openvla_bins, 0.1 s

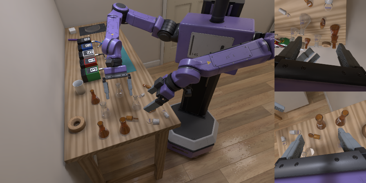R -79 14 712, 14 99 7, -99 15 -8, 92. L 53 34 678, -59 48 65, -21 68 -70, 94. Camera 647, -6 -72 -69

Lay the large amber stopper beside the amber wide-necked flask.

128 128 128 128 128 128 249 128 128 128 128 128 128 255
